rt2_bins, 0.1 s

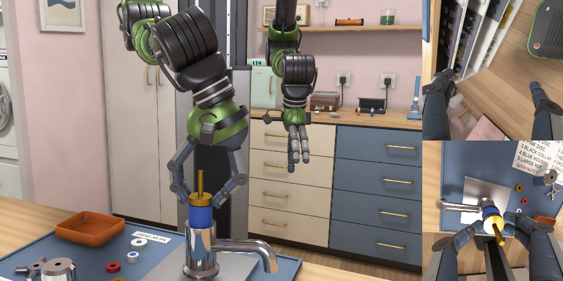R 666 7 149, -2 -20 -98, -7 -98 20, 33, tips 0 -24 144, 12 26 146, -12 26 146. L 254 220 84, 44 0 -90, -90 0 -44, 126, tips 0 75 145, 12 -74 147, -12 -74 147. Base. Camera 1268 41 375, -97 -3 -22, -3 100 0

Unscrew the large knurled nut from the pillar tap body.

0 128 128 128 127 128 84 189 128 128 128 128 128 128 128 128 128 128 128 128 128 128 128 0 128 128 128 128 128 128 128 128 128 128 128 128
